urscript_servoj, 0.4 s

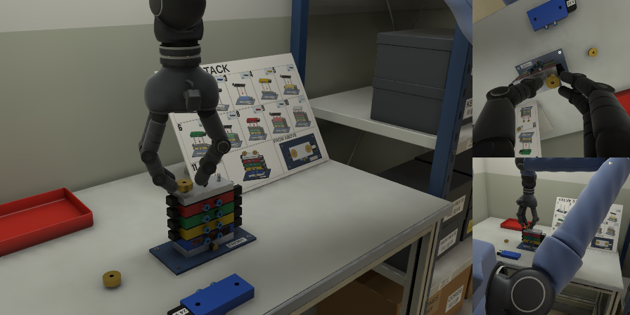R joints 138 30 -112 114 -78 38 113, 641 -111 145, 0 0 -100, 56 83 0, 28, tips 0 -26 177, 15 25 178, -15 25 178. Torso joints 413. Base. Camera 152 331 427, 61 -71 -36, -76 -65 0
servoj([2.4066, 0.5318, -1.9509, 1.9825, -1.3599, 0.6698, 1.9770])
rq_move(207)
set_thumb([0.000, -0.026, 0.177])
set_index([0.015, 0.025, 0.178])
set_middle([-0.015, 0.025, 0.178])
set_torso([0.413])
set_base([0.000, 0.000, 0.0000])

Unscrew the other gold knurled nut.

servoj([2.4530, 0.5153, -2.0208, 1.9922, -1.2888, 0.6900, 2.3439])
set_index([0.015, 0.024, 0.178])
set_base([0.000, 0.000, 0.0002])
